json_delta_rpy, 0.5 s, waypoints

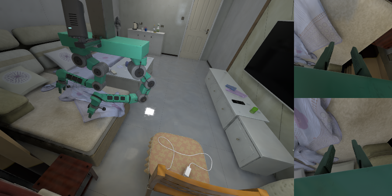R 42 -603 588, 8 -37 -93, 98 21 0, 50. L 214 -107 579, 5 -42 -91, 99 12 0, 50. Base. Camera 715 488 1334, -76 -16 -63, -27 96 9

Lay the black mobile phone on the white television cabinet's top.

{"right": {"position": {"x": -27.7, "y": -66.6, "z": -77.7}, "rotation": {"roll": 4.0, "pitch": 0.7, "yaw": 8.9}, "grip": 0.62}, "left": {"position": {"x": -31.4, "y": -70.0, "z": -63.8}, "rotation": {"roll": 8.2, "pitch": 1.5, "yaw": 31.1}, "grip": 0.77}, "base": {"forward": -0.2, "left": 0.0, "turn_left": 0.0}}
